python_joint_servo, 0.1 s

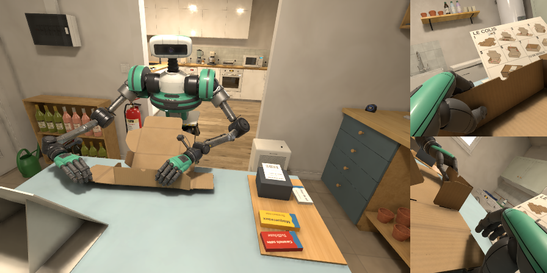R joints 45 34 -18 61 108 -70 -80, 616 -227 840, 23 52 -82, 34 75 57, 61, tips 14 8 124, 21 83 126, 4 83 125, -13 84 122, -28 86 109. L joints 32 42 -40 102 36 -16 35, 596 80 864, 41 -58 -70, -80 15 -59, 0, tips 18 -46 122, 21 -61 124, 4 -51 125, -13 -52 122, -27 -55 108. Torso joints 220. Base. Camera 1177 303 1341, -90 -8 -43, -11 99 4
right.servo_j([0.779, 0.600, -0.319, 1.066, 1.881, -1.224, -1.405])
right.gripper.move(0.061)
right.move_thumb(0.014, 0.008, 0.124)
right.move_index(0.021, 0.083, 0.126)
right.move_middle(0.004, 0.083, 0.125)
right.move_ring(-0.013, 0.084, 0.122)
right.move_little(-0.028, 0.086, 0.109)
left.servo_j([0.560, 0.735, -0.691, 1.788, 0.625, -0.274, 0.617])
left.gripper.move(0.000)
left.move_thumb(0.018, -0.046, 0.122)
left.move_index(0.021, -0.061, 0.124)
left.move_middle(0.004, -0.051, 0.125)
left.move_ring(-0.013, -0.052, 0.122)
left.move_little(-0.027, -0.055, 0.108)
torso.move(0.220)
base.move(0.000, 0.000, 0.000)

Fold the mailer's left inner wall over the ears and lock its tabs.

right.servo_j([0.786, 0.600, -0.322, 1.066, 1.882, -1.232, -1.402])
right.gripper.move(0.058)
right.move_thumb(0.015, 0.010, 0.124)
right.move_index(0.021, 0.083, 0.125)
left.servo_j([0.659, 0.754, -0.792, 1.717, 0.767, -0.305, 0.622])
left.move_thumb(0.010, -0.069, 0.109)
left.move_index(0.020, -0.044, 0.117)
left.move_middle(0.005, -0.037, 0.116)
left.move_ring(-0.012, -0.052, 0.122)
